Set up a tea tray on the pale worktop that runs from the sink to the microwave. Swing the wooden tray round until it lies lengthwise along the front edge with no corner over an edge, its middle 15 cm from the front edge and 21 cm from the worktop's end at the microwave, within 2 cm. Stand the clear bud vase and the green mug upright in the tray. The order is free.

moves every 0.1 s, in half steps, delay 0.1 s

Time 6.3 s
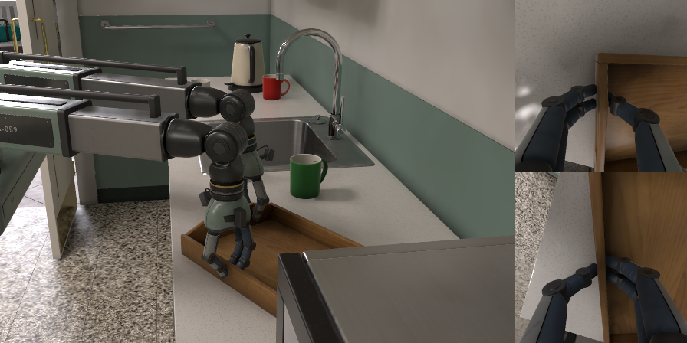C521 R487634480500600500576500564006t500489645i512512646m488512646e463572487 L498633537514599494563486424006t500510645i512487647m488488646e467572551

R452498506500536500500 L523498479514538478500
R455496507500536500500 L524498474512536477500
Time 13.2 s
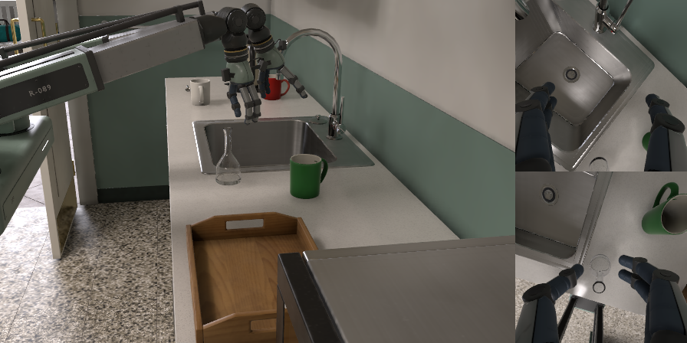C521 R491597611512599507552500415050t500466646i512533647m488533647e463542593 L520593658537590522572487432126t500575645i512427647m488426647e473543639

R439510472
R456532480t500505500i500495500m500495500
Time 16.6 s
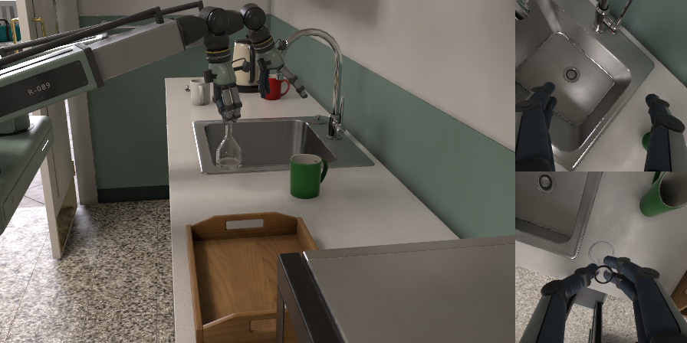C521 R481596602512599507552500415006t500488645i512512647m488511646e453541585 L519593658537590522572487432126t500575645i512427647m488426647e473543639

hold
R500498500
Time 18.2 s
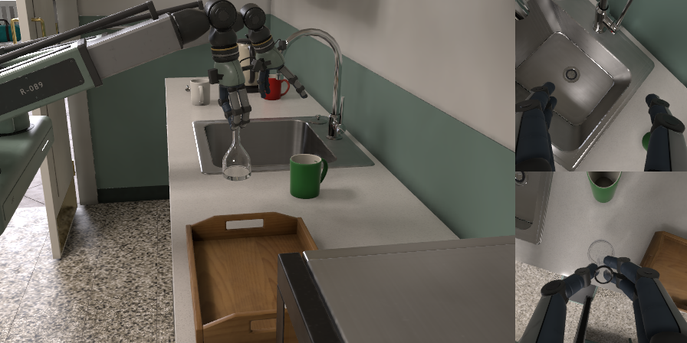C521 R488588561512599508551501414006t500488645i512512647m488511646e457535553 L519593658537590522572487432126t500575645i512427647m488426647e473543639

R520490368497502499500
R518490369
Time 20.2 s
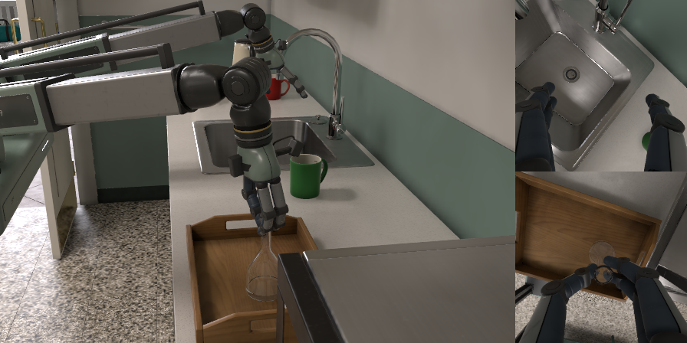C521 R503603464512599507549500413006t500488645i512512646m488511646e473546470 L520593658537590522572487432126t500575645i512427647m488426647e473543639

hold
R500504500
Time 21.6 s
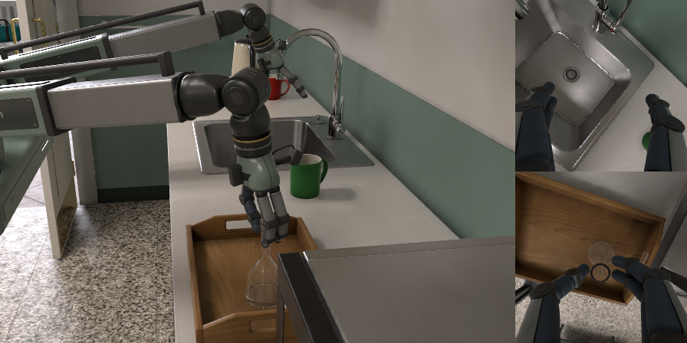C521 R503606464512599507549500413032t500475645i512523647m488523646e473550470 L519593658537590522572487432126t500575645i512427647m488426647e473543639

R498456505501500497500t500490500i500510500m500511500
R497438517503504492500t500483500i500518500m500518500
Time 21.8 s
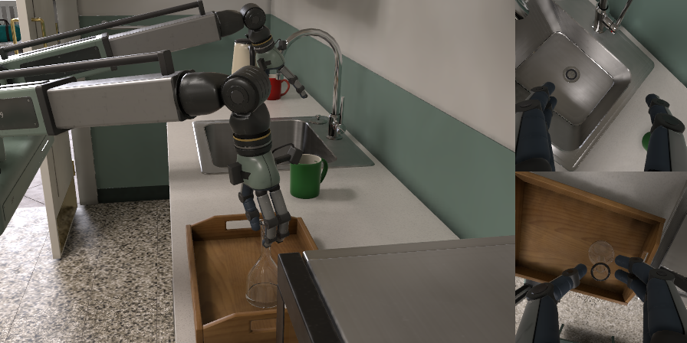C521 R503605464512599507549500413044t500469646i512530647m488530647e473549470 L520593658537590522572487432126t500575645i512427647m488426647e473543639

R502434543504506489500t500473500i500527500m500527500
R507444580506506489500t500472500i500528500m500528500
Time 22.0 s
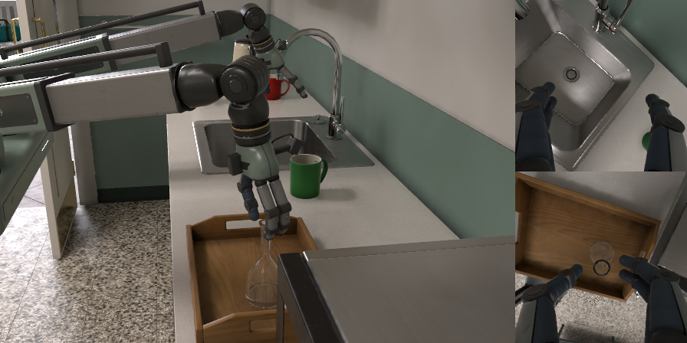C521 R503600465514599507548500412058t500462646i512537647m488537647e472545470 L520593658537590522572487432126t500575645i512427647m488426647e473543639

R515464607506506489500t500480499
R517480622504506489500i500509499
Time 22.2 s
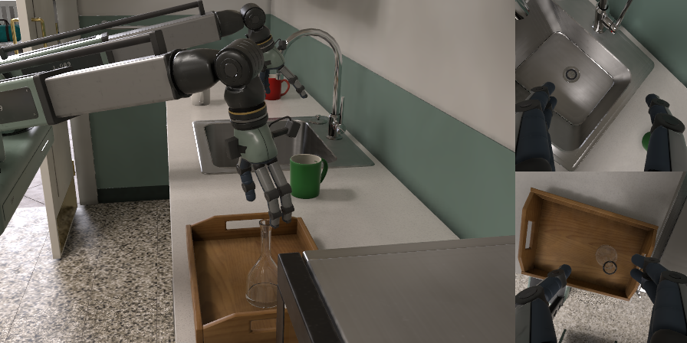C521 R504595471517598508546499411097t500442646i512556648m488556647e470541475 L519593658537590522572487432126t500575645i512427647m488426647e473543639

R519490625504506489500
R519496627503504492500t500499500
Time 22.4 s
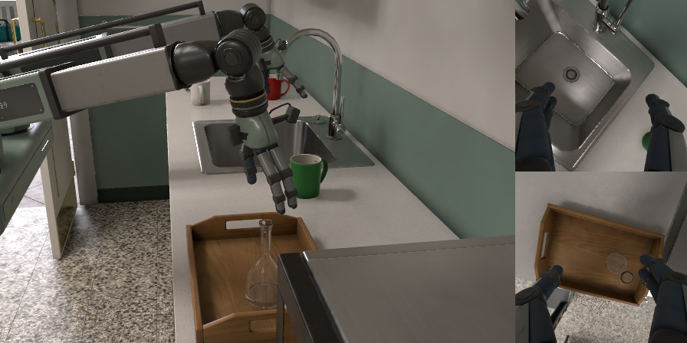C521 R505593481521597509545499411113t500434645i512564647m488564647e470540483 L519593658537590522572487432126t500575645i512427647m488426647e473543639

R521498626504502494500t500501500
R520502624504502494500t500501500
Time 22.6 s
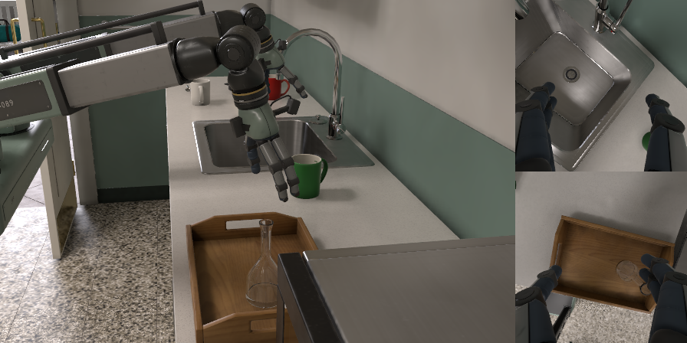C521 R507593492524597510543499410115t500433645i512565647m488564647e469540492 L520593658537590522572487432126t500575645i512427647m488426647e473543639

R520504624504504494500
R520506624504504494500
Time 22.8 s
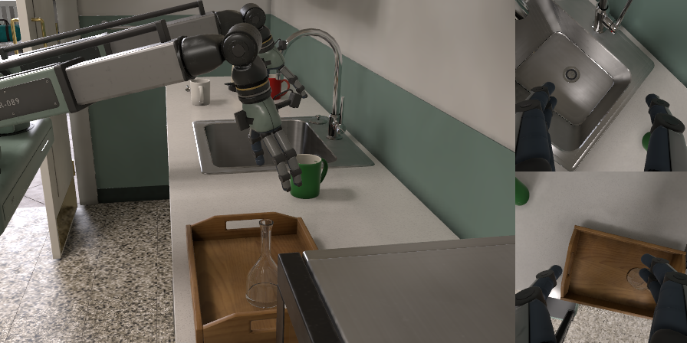C521 R509593503525596511543499410114t500434645i512565647m488565647e470540501 L520593658537590522572487432126t500575645i512427647m488426647e473543639

R520508624504502494500
R520510624502502495500
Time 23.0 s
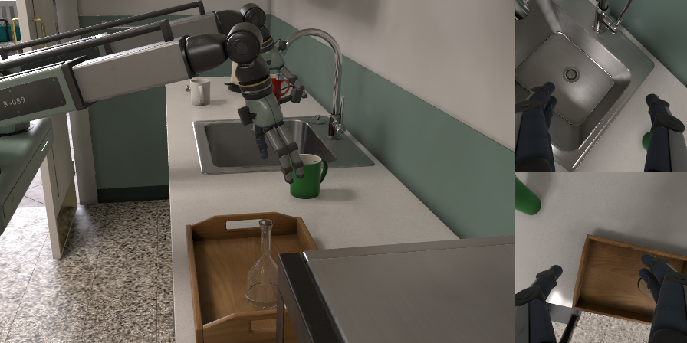C521 R510593512526596511542499409114t500434645i512565647m488565647e470541510 L520593658537590522572487432126t500575645i512427647m488426647e473543639

R520510624502502495500
R520512624504502494500
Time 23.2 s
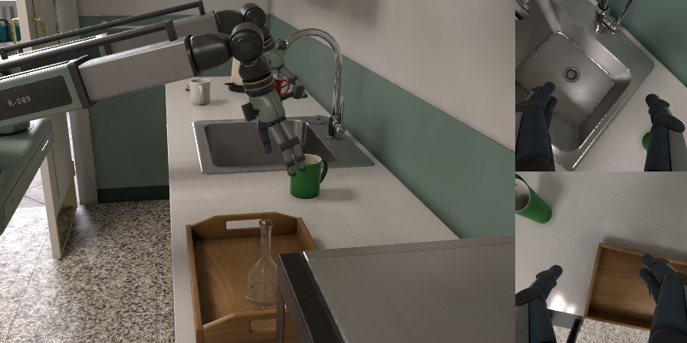C521 R513594525529595512541499409114t500434645i512565647m488565647e471542519 L519593658537590522572487432126t500575645i512427647m488426647e473543639

R522512624504502494500
R522514624504504494500
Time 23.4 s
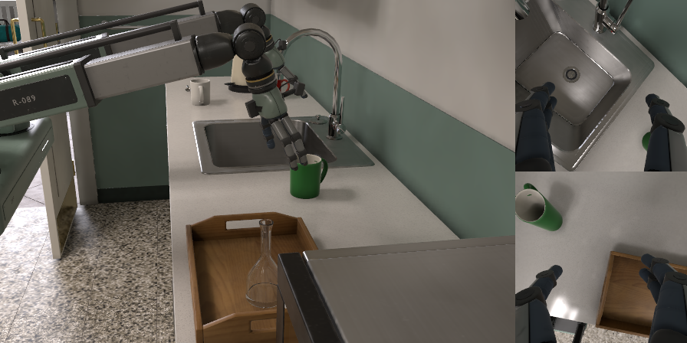C521 R515595536530595512540499408114t500434645i512565647m488565647e472543528 L519593658537590522572487432126t500575645i512427647m488426647e473543639

R522516624504504494500
R522520624503504492500
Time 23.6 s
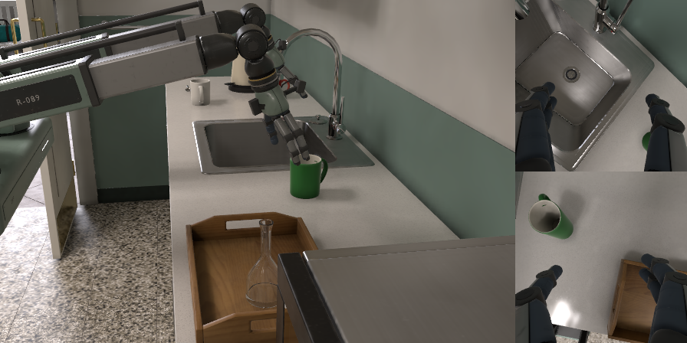C521 R517597547532594512539499408114t500434645i512565647m488565647e473545537 L519593658537590522572487432126t500575645i512427647m488426647e473543639

R523524621503504492500
R525526620505504491500
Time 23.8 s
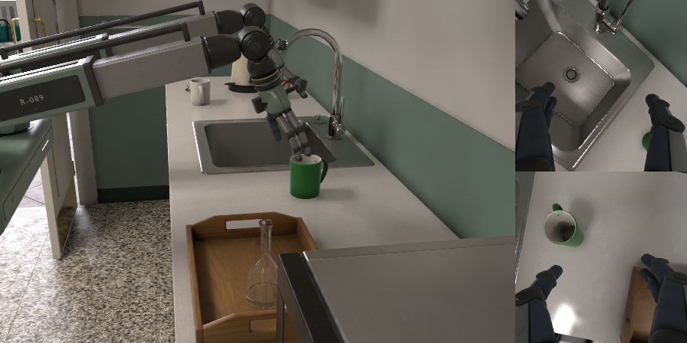C521 R519599558534593513538499407114t500434645i512565647m488565647e474547546 L520593658537590522572487432126t500575645i512427647m488426647e473543639

R526534611506504489500
R525544600506506489500
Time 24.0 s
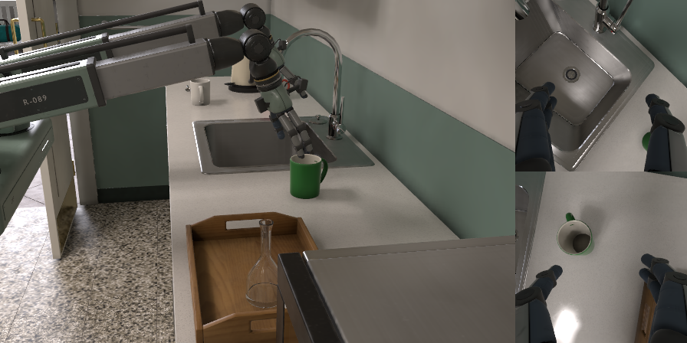C521 R521600566536593513537499407114t500434645i512565647m488565647e475549555 L519593658537590522572487432126t500575645i512427647m488426647e473543639

R523546577506506489500
R518542549504506489500
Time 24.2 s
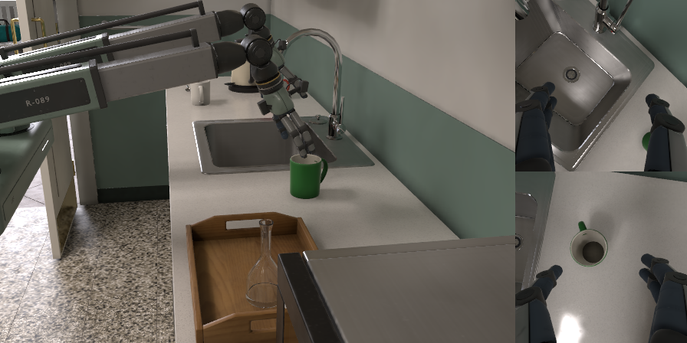C521 R524605578540591514535499406114t500434645i512565647m488565647e476553562 L520593658537590522572487432126t500575645i512427647m488426647e473543639

R512530523503504492500
hold
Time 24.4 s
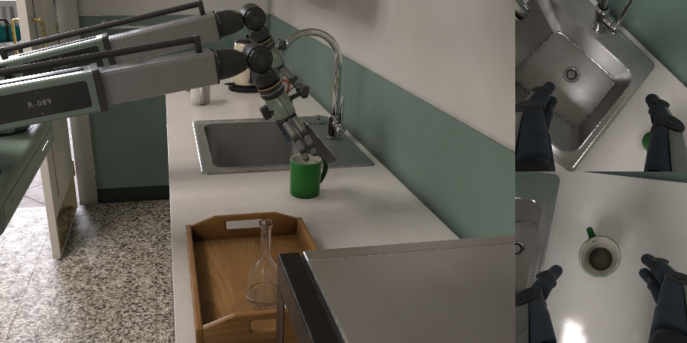C521 R526609584542589515533500406114t500434645i512565647m488565647e476557567 L520593658537590522572487432126t500575645i512427647m488426647e473543639

hold
hold
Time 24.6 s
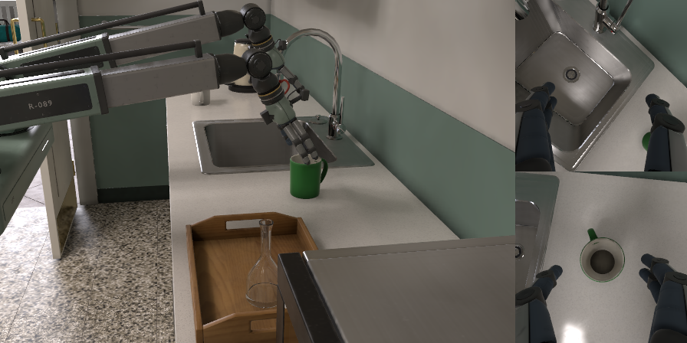C521 R526611585544589515532499405114t500434645i512565647m488565647e476559568 L520593658537590522572487432126t500575645i512427647m488426647e473543639

hold
R502508499
R504520500t500505500i500495500m500496500
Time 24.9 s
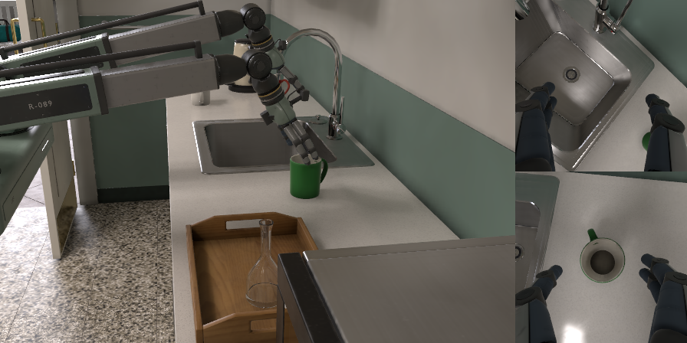C521 R527611585544588515532500405114t500434645i512565647m488565647e476559568 L519593658537590522572487432126t500575645i512427647m488426647e473543639

R509534500
R512542501t500504500i500495500m500496500
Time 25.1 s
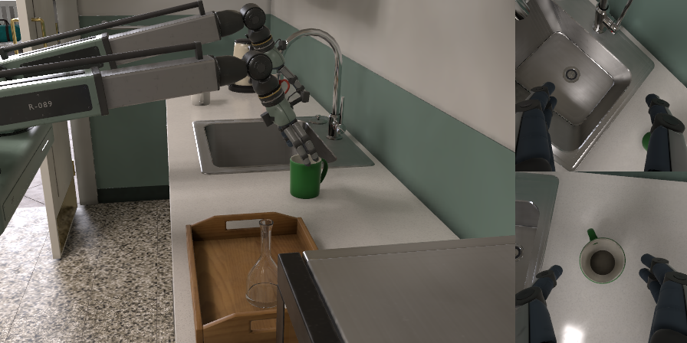C521 R527612585544588515532500405112t500435645i512564647m488564647e476561568 L519593658537590522572487432126t500575645i512427647m488426647e473543639

R514546502t500502500i500497500m500496500
R514546502t500507500i500495500m500496500
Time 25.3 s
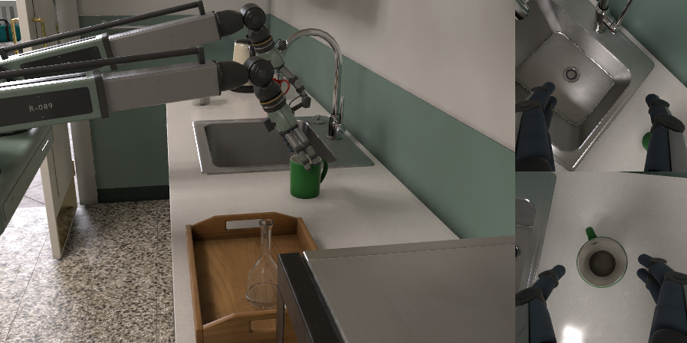C521 R528615585544589515532500405106t500438645i512561647m488561647e477564568 L519593658537590522572487432126t500575645i512427647m488426647e473543639

R512540503t500502500i500495500m500495500
R510532502t500502500i500495500m500495500
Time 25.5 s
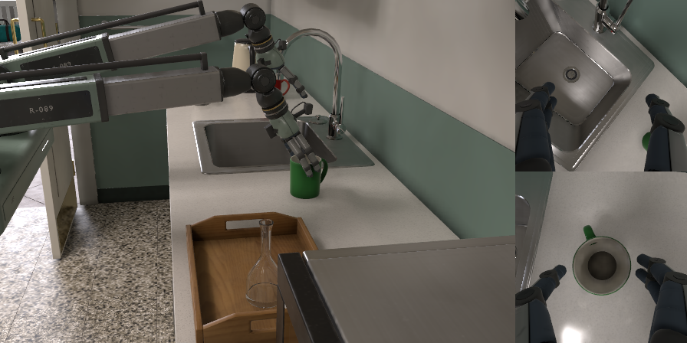C521 R529621585544589515532500405100t500441645i512558647m488558647e479567568 L520593658537590522572487432126t500575645i512427647m488426647e473543639

Rt500501500m500496500
Rt500503500
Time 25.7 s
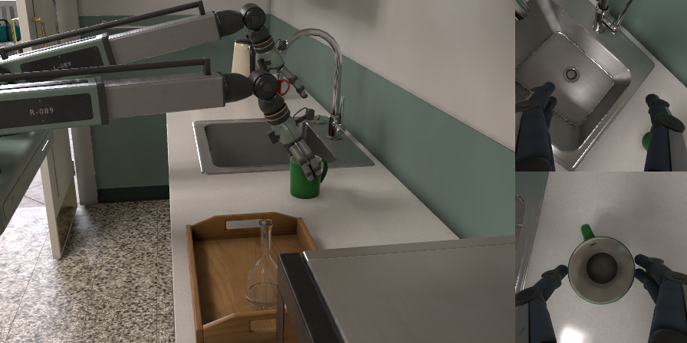C521 R530624586544589515532500405096t500442646i512555646m488555647e480570568 L520593658537590522572487432126t500575645i512427647m488426647e473543639

R500500500t500499500i500499500m500499500
Rt500505501i500494501m500495501
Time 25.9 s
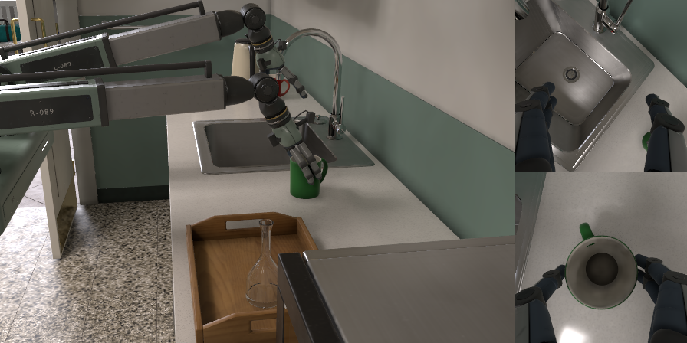C521 R531625586544588515532500405093t500444645i512554646m488554647e480571568 L520593658537590522572487432126t500575645i512427647m488426647e473543639

Rt500504500i500495500m500495500
Rt500505500i500495500
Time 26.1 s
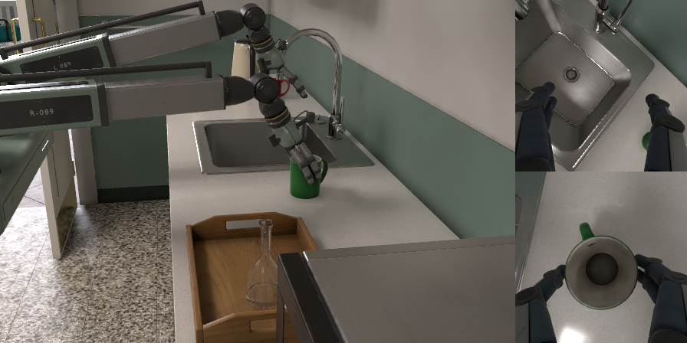C521 R531625586544588515532500405091t500444646i512552647m488553647e480571569 L519593658537590522572487432126t500575645i512427647m488426647e473543639

Ri500496500m500496500
Rt500502500i500495500m500496500
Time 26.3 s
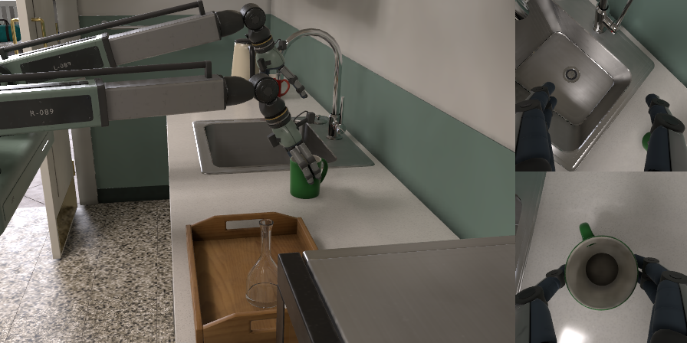C521 R531625586544588515532500405084t500448646i512549647m488549647e480571569 L520593658537590522572487432126t500575645i512427647m488426647e473543639

Rt500503500i500495500m500495500
Rt500504500i500495500m500496500
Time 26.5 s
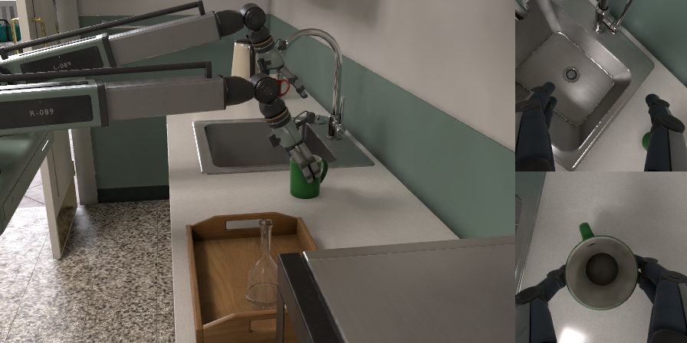C521 R531625586544588515532500405081t500449646i512546647m488547647e480571569 L520593658537590522572487432126t500575645i512427647m488426647e473543639

Rt500504500i500495500m500495500
Rt500504500i500501500m500495500
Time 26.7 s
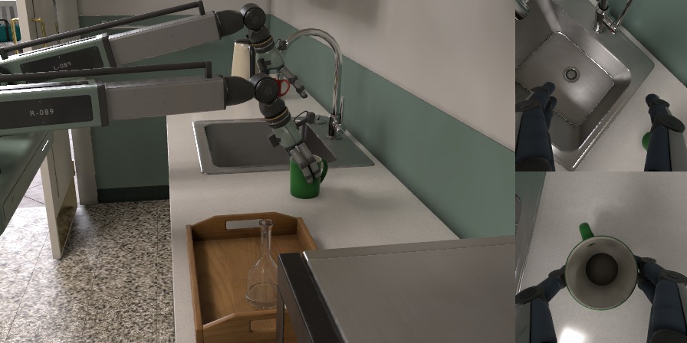C521 R531625586544588515532500405076t500451646i512544647m488545647e480571569 L520593658537590522572487432126t500575645i512427647m488426647e473543639

Rt500499500i500499500m500499500
Rt500511499i500490499m500492499
Rt500523497i500481498m500483498
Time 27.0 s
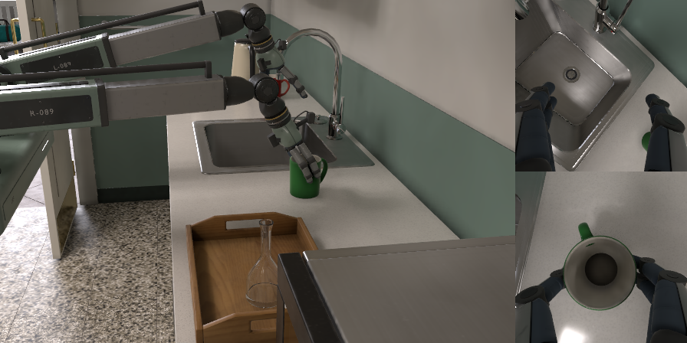C521 R531625586544588515532500405074t500452646i512543647m488543647e480571569 L520593658537590522572487432126t500575645i512427647m488426647e473543639

R498494501t500530494i500477496m500477496
R497484499t500529495
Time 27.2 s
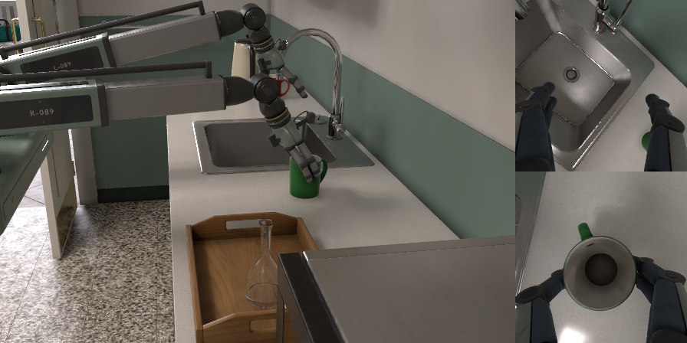C521 R531625586544588515532500405070t500454645i512541647m488542647e480571569 L520593658537590522572487432126t500575645i512427647m488426647e473543639

R498470496t500531494i500475496m500475496
R496448491
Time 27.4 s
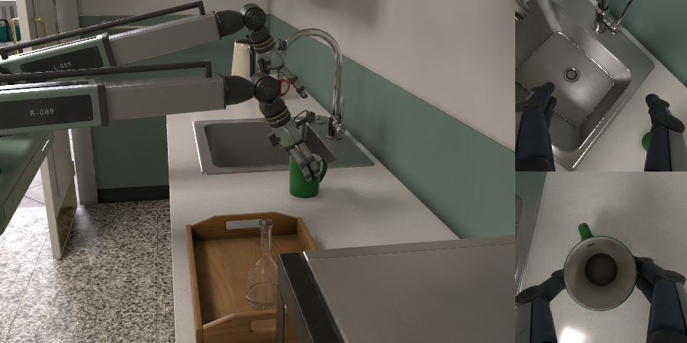C521 R531625586544589515532500405070t500455645i512541647m488542647e480571569 L520593658537590522572487432126t500575645i512427647m488426647e473543639

R493434485
R490438483
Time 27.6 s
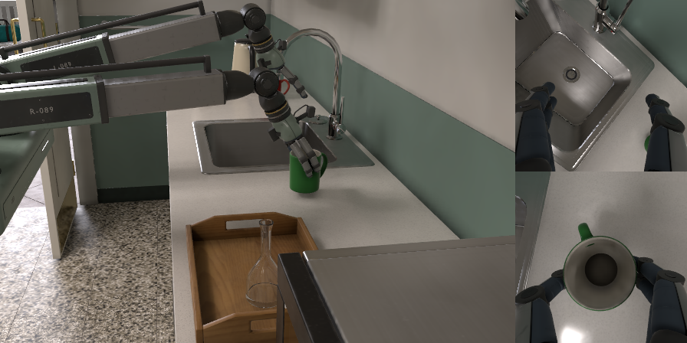C521 R530620585544588515532500405069t500455645i512541647m488542647e480568568 L520593658537590522572487432126t500575645i512427647m488426647e473543639

R492450482
R494472487
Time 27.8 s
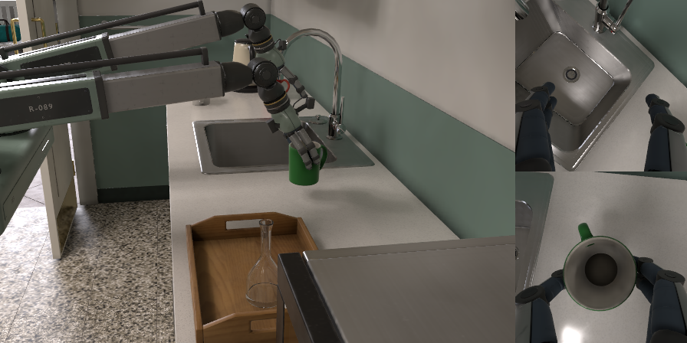C521 R530615584544588515532500405069t500455645i512541647m488542647e479563567 L520593658537590522572487432126t500575645i512427647m488426647e473543639

R497484493
hold
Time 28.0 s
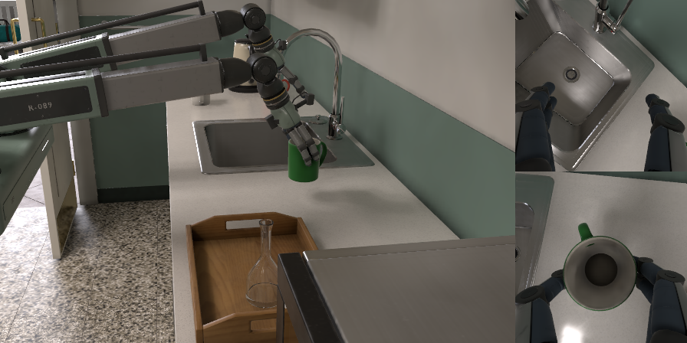C521 R529613583544588515532500405069t500455645i512541647m488542647e479561566 L520593658537590522572487432126t500575645i512427647m488426647e473543639

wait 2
R494490492
R490480483
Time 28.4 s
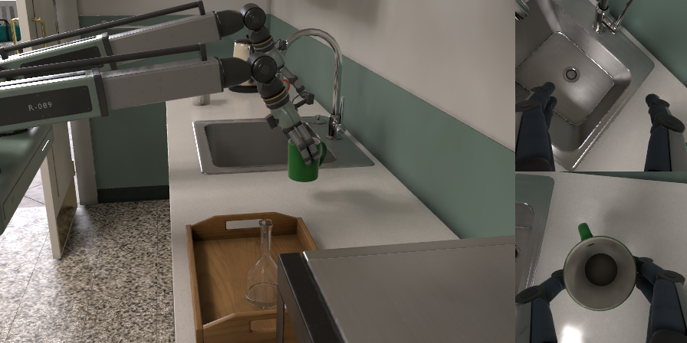C521 R529612582544588515532500405069t500455645i512541647m488542647e478560565 L520593658537590522572487432126t500575645i512427647m488426647e473543639

R483464462
R477454443502502499500
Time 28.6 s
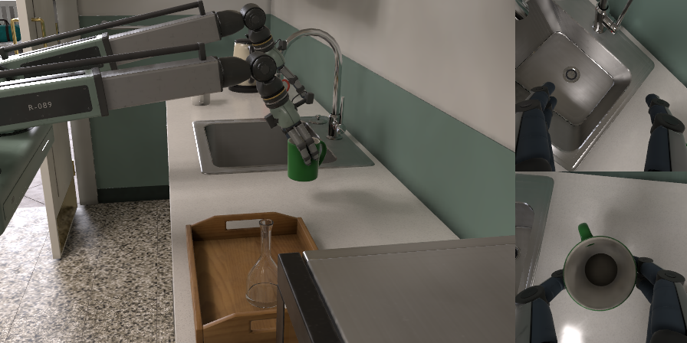C521 R529612582544588515532500405069t500455645i512541647m488542647e478560564 L520593658537590522572487432126t500575645i512427647m488426647e473543639

R466450419502512499500
R458452401500524500500
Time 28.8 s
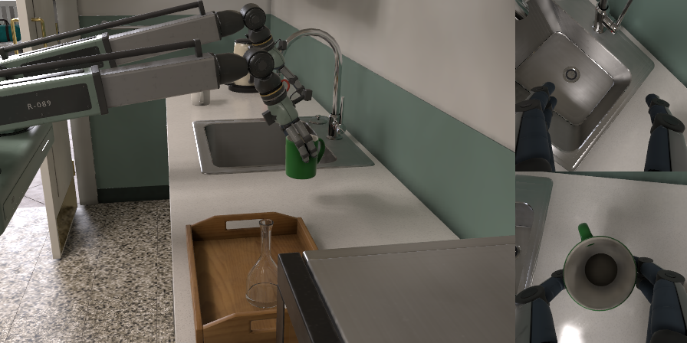C521 R527608577544588515532500405069t500455645i512541647m488542647e476557561 L520593658537590522572487432126t500575645i512427647m488426647e473543639

R451462386500532500500
R451472380500536500500
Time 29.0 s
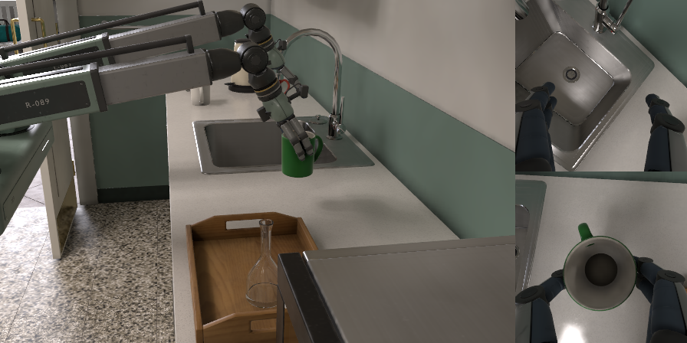C521 R524604569545588513527500404069t500455645i512541647m488542647e472554555 L520593658537590522572487432126t500575645i512427647m488426647e473543639

R447482377500534500500
R447488377500532500500
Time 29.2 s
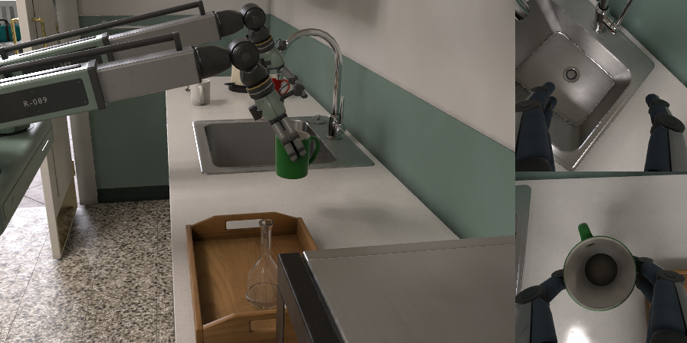C521 R520602558546588508516500401069t500455645i512541647m488542647e467552548 L520593658537590522572487432126t500575645i512427647m488426647e473543639

R447492377498528501500
R449496376498528501500
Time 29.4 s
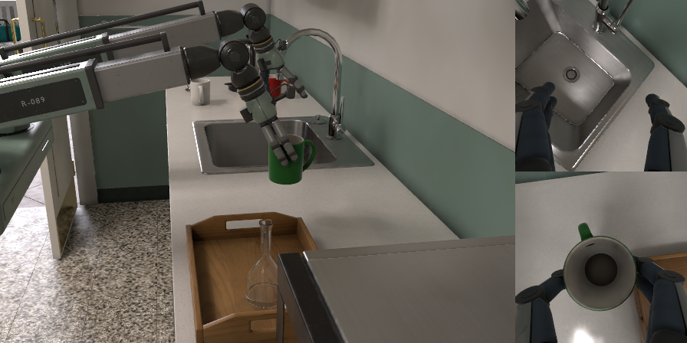C521 R516601550547588504509500400069t500455645i512541647m488542647e462551541 L520593658537590522572487432126t500575645i512427647m488426647e473543639

R449496376498528501500
R449496376500530500500
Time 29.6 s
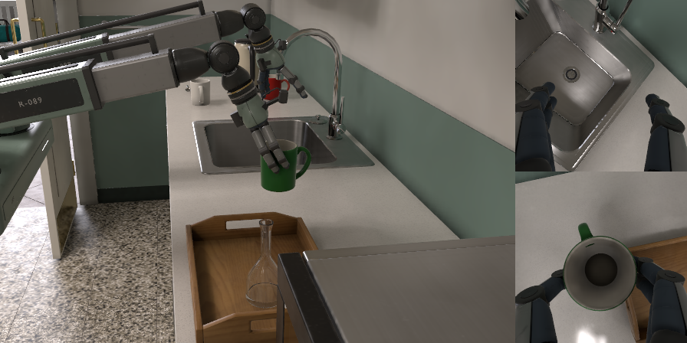C521 R511600536547588499498500400069t500455645i512541647m488542647e457551534 L520593658537590522572487432126t500575645i512427647m488426647e473543639

R447496377500534500500
R449502380500538500500
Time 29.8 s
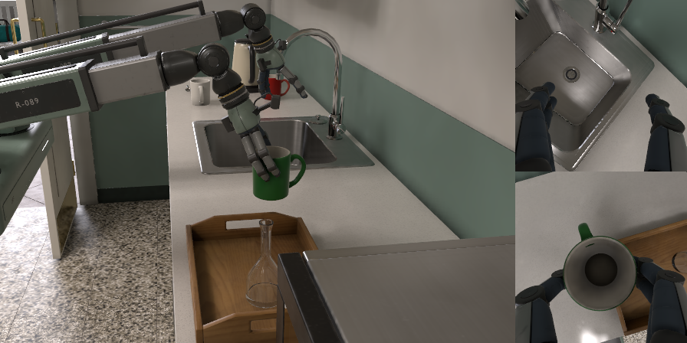C521 R506600525547588495489500401069t500455645i512541647m488542647e453551527 L520593658537590522572487432126t500575645i512427647m488426647e473543639

R456530397498542501500
R465560417498542501500
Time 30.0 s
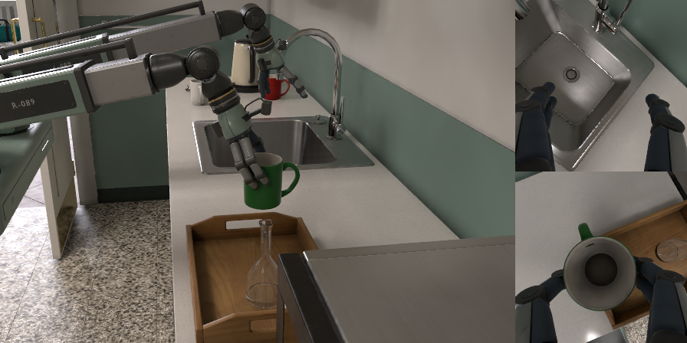C521 R502601514546588490478500402069t500455645i512541647m488542647e449552521 L520593658537590522572487432126t500575645i512427647m488426647e473543639

R479582448498536501500
R488584473500528500500
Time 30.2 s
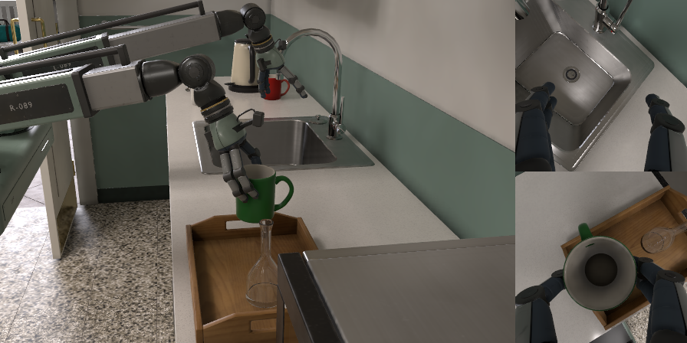C521 R498605506544588484466500406069t500455645i512541647m488542647e447555517 L519593658537590522572487432126t500575645i512427647m488426647e473543639

R494570492499518498500
R497554497499510498500
